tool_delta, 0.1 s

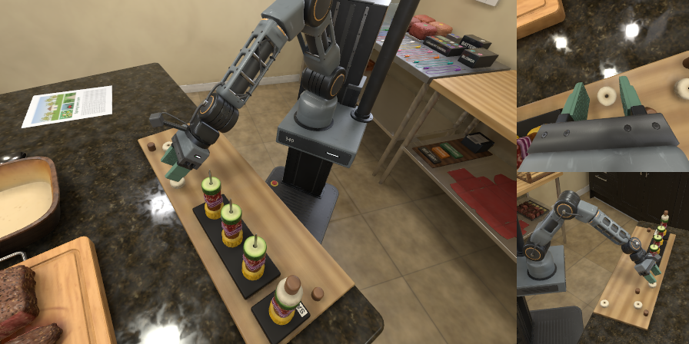R -198 469 437, -65 70 -29, -41 0 91, 50. Base. Camera 552, 4 74 68, 100 -5 0

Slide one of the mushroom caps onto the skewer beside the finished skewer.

R486500516499501499495 B500500500
